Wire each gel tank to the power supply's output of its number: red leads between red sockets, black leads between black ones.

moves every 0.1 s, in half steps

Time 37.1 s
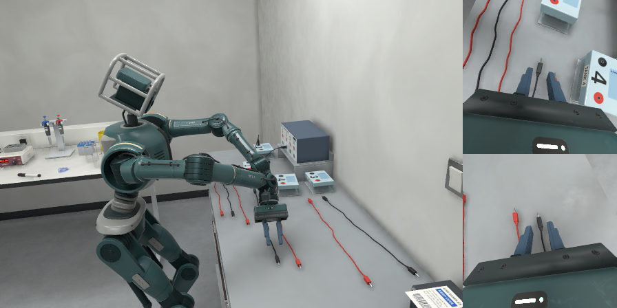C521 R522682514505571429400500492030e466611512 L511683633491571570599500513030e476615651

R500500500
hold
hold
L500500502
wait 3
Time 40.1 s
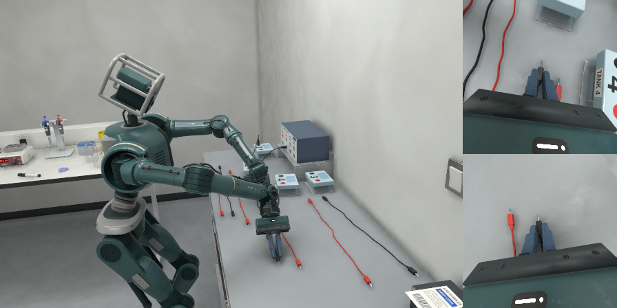C521 R523689509507571430400501491011e465617509 L510689638494570571600500508011e476617655

R497400526519514487500 L507400473500528500500e492428500
R499386526530524479500 L511386484500546500500e486408518
R506386534535530476500 L519384510500554500500e479402545
R517396552537530476500 L526396537500556500500
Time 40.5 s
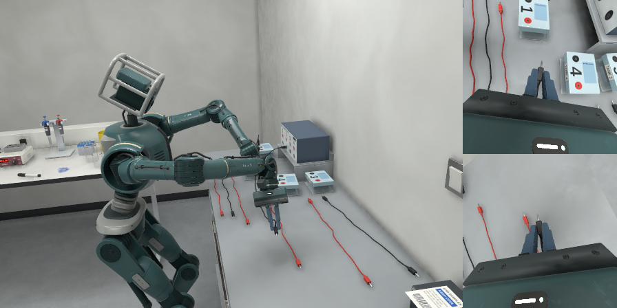C521 R523669514508581442401513505011e460606503 L512668634512571570598500483011e473598660

R533424582537530476500e508470524 L536428570500556500500
R545454608537528476500e526482546 L545460596500554500500
R550472623537528474500e534494555 L551482609500554500500
R550486625537530474500e532504555 L550494611500556500500
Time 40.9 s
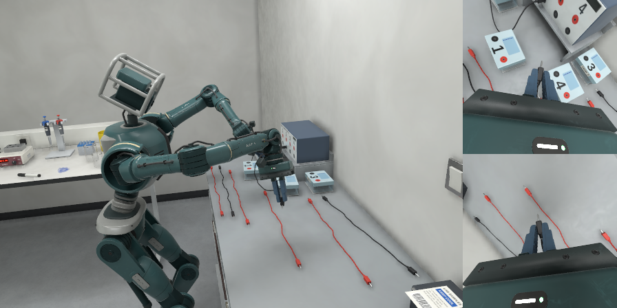C521 R532653538515593467411527536011e464602511 L522654654543571556579500439011e465588685

R552488626537530474500e528506556 L549500609502556500500
R552488626537528474500e528506558 L549500607500556500500e434540634
R554488626537528474500e525508560 L547502607500556498500e424568634
R552486622535528474500e521510561 L545506606500556498500e422564610
